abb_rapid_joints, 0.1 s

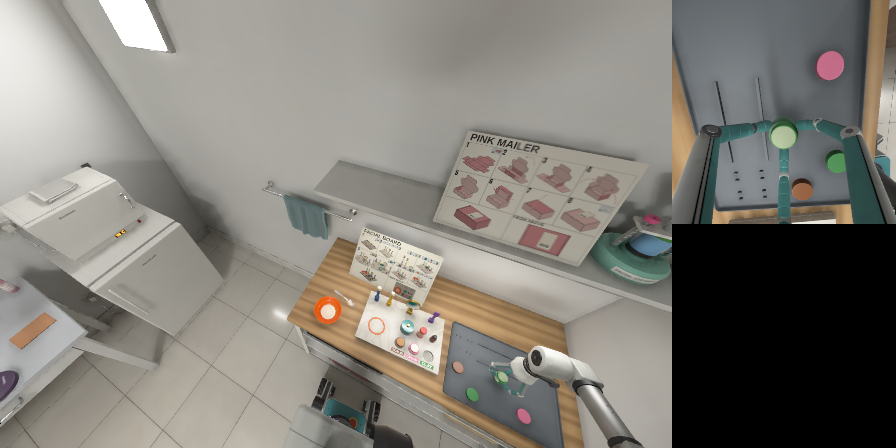R joints 81 81 -106 81 -89 64 41, 434 -557 56, 0 -2 -100, -77 64 -2, 38, tips 0 -26 199, 22 13 199, -22 13 199. Torso joints 442. Base. Camera 53 15 1166, 62 25 -74, 36 -93 -1
MoveAbsJ [80.7,80.7,-106.4,80.9,-89.2,63.8,40.6], vmax, fine, tool0;
g_MoveTo 38.5;
Set_thumb [0.0,-26.4,198.6];
Set_index [21.8,12.6,199.1];
Set_middle [-21.9,12.8,199.1];
Set_torso [441.6];
Set_base [0.0,0.0,0.0];

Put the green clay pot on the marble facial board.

MoveAbsJ [81.6,79.2,-106.7,92.0,-94.6,64.8,28.5], vmax, fine, tool0;
g_MoveTo 23.9;
Set_thumb [0.0,-13.5,195.4];
Set_index [5.8,2.9,194.1];
Set_middle [-4.3,2.4,193.4];
Set_base [0.0,0.1,0.0];
